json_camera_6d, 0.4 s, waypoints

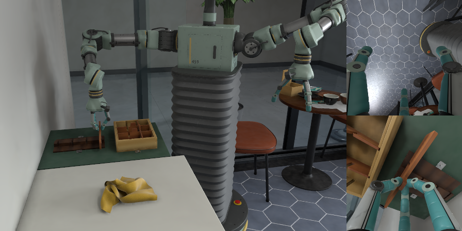R -341 56 1463, 0 94 35, -98 8 -20, 3, tips 0 -12 146, 5 6 144, -6 6 144. L 474 -55 1231, 0 94 35, -95 -12 30, 142, tips 0 82 147, 71 -41 147, -71 -41 147. Base. Camera 641, 0 -94 -35
{"right": {"position": [-0.341, 0.056, 1.463], "rotation": [0.219, 0.341, -0.914, -0.976, 0.078, -0.204], "gripper": 0.003, "thumb": [0.000, -0.012, 0.146], "index": [0.005, 0.006, 0.144], "middle": [-0.006, 0.006, 0.144]}, "left": {"position": [0.474, -0.055, 1.231], "rotation": [-0.325, 0.332, -0.885, -0.946, -0.117, 0.304], "gripper": 0.142, "thumb": [0.000, 0.082, 0.147], "index": [0.071, -0.041, 0.147], "middle": [-0.071, -0.041, 0.147]}, "base": [0.000, 0.000, 0.000]}

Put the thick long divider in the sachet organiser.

{"right": {"position": [-0.299, -0.009, 1.449], "rotation": [0.219, 0.361, -0.907, -0.976, 0.073, -0.206], "gripper": 0.012, "thumb": [0.000, 0.010, 0.133], "index": [-0.014, -0.010, 0.128], "middle": [0.013, -0.010, 0.128]}, "left": {"position": [0.474, -0.056, 1.231], "rotation": [-0.325, 0.331, -0.886, -0.946, -0.117, 0.303], "gripper": 0.142, "thumb": [0.000, 0.082, 0.147], "index": [0.071, -0.041, 0.147], "middle": [-0.071, -0.041, 0.147]}, "base": [0.000, 0.000, 0.000]}
